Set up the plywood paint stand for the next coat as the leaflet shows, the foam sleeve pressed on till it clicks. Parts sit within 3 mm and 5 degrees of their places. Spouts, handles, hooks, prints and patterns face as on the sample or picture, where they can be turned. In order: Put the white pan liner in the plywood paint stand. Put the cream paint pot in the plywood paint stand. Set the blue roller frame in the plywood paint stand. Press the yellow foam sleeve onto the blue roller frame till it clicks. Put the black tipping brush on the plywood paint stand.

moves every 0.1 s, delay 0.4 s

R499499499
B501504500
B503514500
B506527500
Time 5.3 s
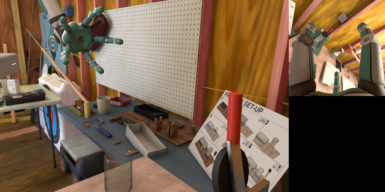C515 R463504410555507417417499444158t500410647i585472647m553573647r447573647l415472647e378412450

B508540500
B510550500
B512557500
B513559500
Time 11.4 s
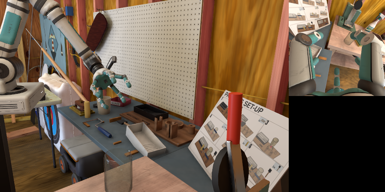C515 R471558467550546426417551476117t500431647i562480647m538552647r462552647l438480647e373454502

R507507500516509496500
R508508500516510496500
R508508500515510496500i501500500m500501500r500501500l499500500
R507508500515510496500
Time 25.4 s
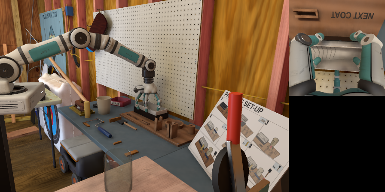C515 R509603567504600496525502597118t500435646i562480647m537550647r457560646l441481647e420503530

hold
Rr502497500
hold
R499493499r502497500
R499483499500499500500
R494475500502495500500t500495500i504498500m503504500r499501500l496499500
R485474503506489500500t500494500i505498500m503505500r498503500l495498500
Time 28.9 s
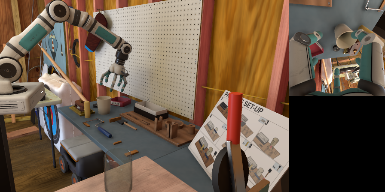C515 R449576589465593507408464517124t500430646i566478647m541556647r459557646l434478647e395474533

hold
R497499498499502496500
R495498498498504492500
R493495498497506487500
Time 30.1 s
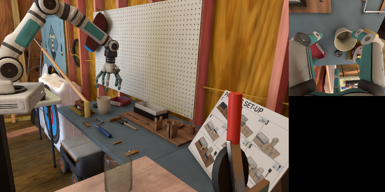C515 R444577589496600502405496532124t500430646i566478647m541556647r459557646l434478647e379462529

R491499497500511484500
R490500497500512485500
R489501497500513486500
R488504496501514487500
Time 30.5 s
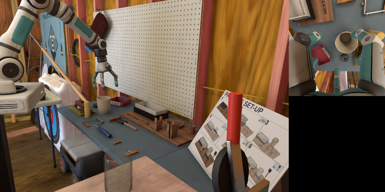C515 R442576588522598498413520544124t500430646i566478647m541556647r459557646l434478647e370457526

R488506495502516488500
R488509495502518491500
R488510495502518493500
R489510496501515494500
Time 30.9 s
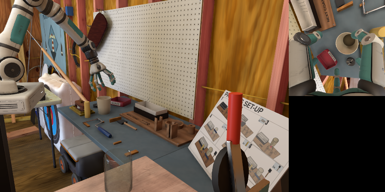C515 R438576587542590493429538559124t500430646i566478647m541556647r459557646l434478647e365456526

R491507497501511496500
R495504497501507498500
R497501498501504499500
hold
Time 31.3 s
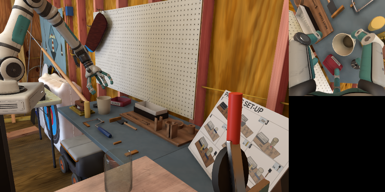C515 R433580585551585483451544575124t500430646i566478647m541556647r459557646l434478647e364458531

hold
hold
R501505498
R503513497
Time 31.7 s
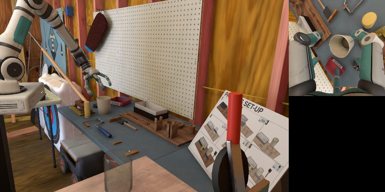C515 R432582585552583479460545580124t500430646i566478647m541556647r459557646l434478647e364459533

R506523496500499499500
R509530495
R509533495
R509531495500500500500t500503500i498501500m499499500r501498500l501501500
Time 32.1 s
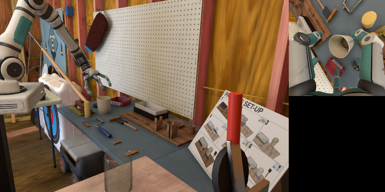C515 R432585584551583479460545580124t500430646i566478647m541556647r459557646l434478647e365460535

R507524496t500505500i497501500m498497500r502496500l503501500
R504515497t500508501i492503501m495493501r506492501l508503501
R501506498t500499500i499500500m500499500r501499500l501500500
Rt500498500m501501500
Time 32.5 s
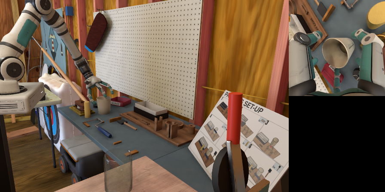C515 R436598583552583479460546579123t500430646i566478647m541556647r459556646l434478647e371466542

hold
Rt500500499i499500500m499499500r501498500l501500500
Rt500504500i495502500m496495500r504494500l505502500
Rt500508500i491503500m494492500r506491500l509503500
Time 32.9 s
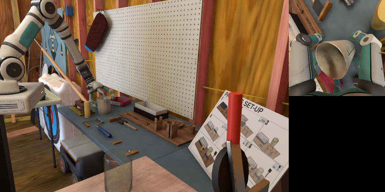C515 R438603582552583479460546579116t500433647i563480647m539553647r462553646l437480647e374468544

Rt500510501i489504500m493491500r507491501l511504500
Rt500510500i489504500m493491500r507490500l511504500
Ri489504500m493491500r507490500l511504500
Rt500493500i490503500m501500500r503496500l502501500
Ri495501500l499499500
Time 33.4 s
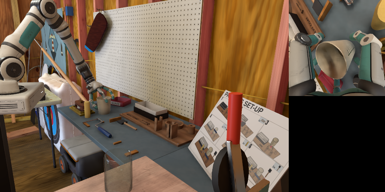C515 R438603582552583479460546579105t500438646i558481647m536549647r465547646l442481647e373468544

Rt500501500i499500500m499500500l501500500
Rt500510500i495502499m495494499r505494499l508502499
Rt500515499i488504497m491488498r508489497l515505498
Rt500514499i484505496m489485497r511486496l518506497
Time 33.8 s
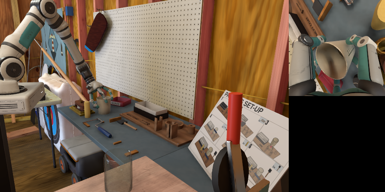C515 R438603582552583479460545579095t500439647i546485647m534546647r471540647l448483647e373468544

Rt500512498r510486496
Rm489485497
Rt500510499
Rt500509499i486505496r510485495
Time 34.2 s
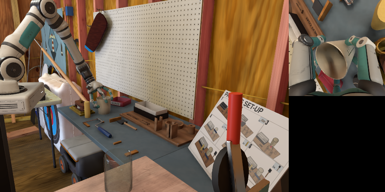C515 R438603582552583479460545579091t500443647i544486646m533545647r472539647l449484647e373468544

hold
R499497499
R499488499
R501477498
R508466494
R518460489500499500500
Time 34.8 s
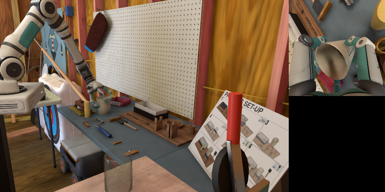C515 R437603582552583479459545579089t500445646i544486646m532544647r472539646l449485647e373468544

R531467482500498500500i486506496r511486495
R541479476500498500500
R546488474500498500500m488486496
R547491474500497500500
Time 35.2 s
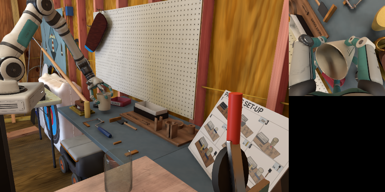C515 R440592581552583479459545579089t500445646i544486646m532544647r472539646l449485647e370462536

R546492473500497500500
R546492473501497500500i487506496m488486497r510487496
R546492473501497500500
R547493473500497499500
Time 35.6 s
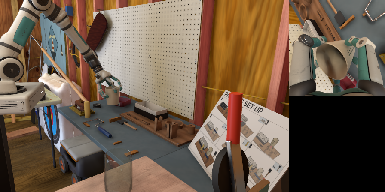C515 R458583571552583481456545578089t500445646i544486646m532544647r472539646l449485647e376461529

R547494473500497499500
R547494473500497500500
R546494473500497500500
R546495473500497499500
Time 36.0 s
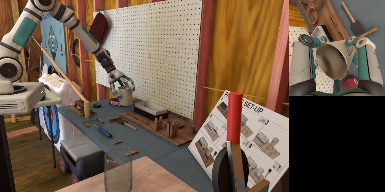C515 R479581560552584485452544576089t500445646i544487646m532545647r472539647l449485647e384462524

R547495473500497499500
R547496473500497500500
R546497473500497500500
R546497473501497500500
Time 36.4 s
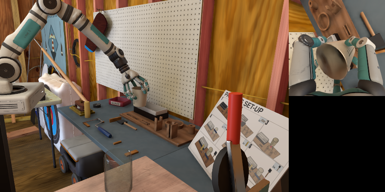C515 R500579548553584487448544574089t500445646i544487646m532545647r472539647l449485647e393467520

R547498473501497499500
R546502473500497499500i487506497r511487496l517504497
R539515477
R530526482500498500500
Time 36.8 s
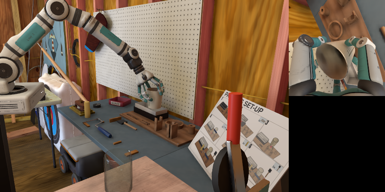C515 R521578537553584489445543571089t500445646i544487646m532545647r472539647l449485647e405475516

R517529489
R505524496
R498515499
R498507500
